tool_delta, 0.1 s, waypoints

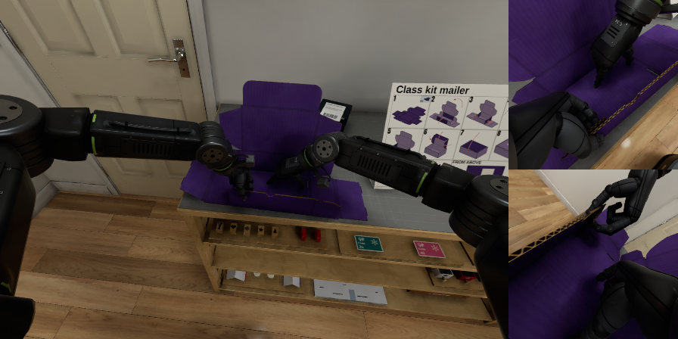R 95 517 435, 4 99 14, -98 2 20, 61, tips 13 -10 102, 13 90 103, 5 36 62, -8 33 56, -18 32 50. L -21 476 364, 17 90 -40, -28 -35 -89, 8, tips 12 -30 102, 19 -51 104, 5 -50 102, -8 -34 50, -18 -34 45. Base. Head 6 46. Camera 527, 0 72 69, 100 0 0

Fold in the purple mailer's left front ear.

R503499513498501499485t502504501i502500499m500500500r500500499l500500500 L502499504499500500503t500502501i501498501m500498502r500499498l500500499 B500500500 E499500
